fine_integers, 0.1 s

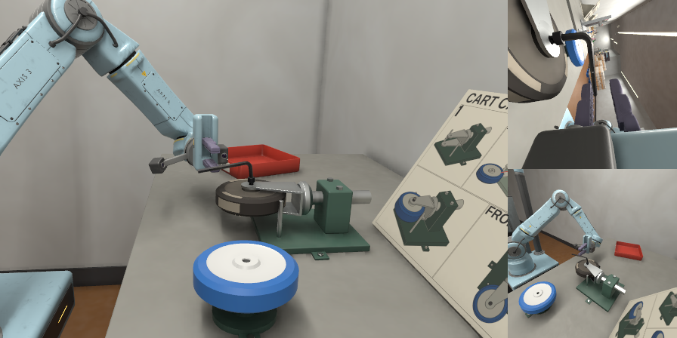R 442 183 121, 18 -98 1, 0 1 100, 22. Base. Camera 405 -492 305, 15 95 -27, 99 -15 4
44238,18297,12146,15597,1428,1423,2200,0,0,0

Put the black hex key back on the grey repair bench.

44229,17957,11994,15642,1228,1627,2200,-11,1,-1
